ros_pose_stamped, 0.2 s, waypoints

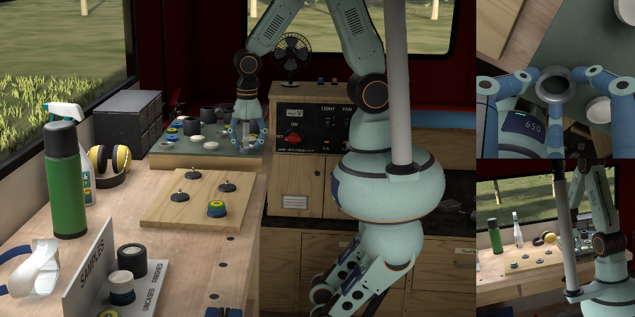R 331 57 75, 0 -1 -100, 4 -100 1, 42, tips 0 -28 146, 25 14 146, -26 15 146. Base. Camera 184 1693 609, 10 -94 -33, -99 -11 0
pose: {position: {x: 0.3309, y: 0.0571, z: 0.0749}, orientation: {x: 1.000, y: 0.018, z: -0.002, w: 0.003}}
gripper: {position: 0.0415}
thumb: {thumb_x: 0.0000, thumb_y: -0.0283, thumb_z: 0.1463}
index: {index_x: 0.0246, index_y: 0.0143, index_z: 0.1464}
middle: {middle_x: -0.0256, middle_y: 0.0147, middle_z: 0.1465}
base: {forward: 0.0000, left: 0.0000, turn_left: 0.000}

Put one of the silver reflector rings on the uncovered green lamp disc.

pose: {position: {x: 0.3308, y: 0.0576, z: 0.0835}, orientation: {x: 1.000, y: 0.018, z: -0.002, w: 0.003}}
gripper: {position: 0.0265}
thumb: {thumb_x: 0.0000, thumb_y: -0.0201, thumb_z: 0.1429}
index: {index_x: 0.0151, index_y: 0.0082, index_z: 0.1425}
middle: {middle_x: -0.0142, middle_y: 0.0082, middle_z: 0.1420}
base: {forward: -0.0001, left: 0.0002, turn_left: 0.000}
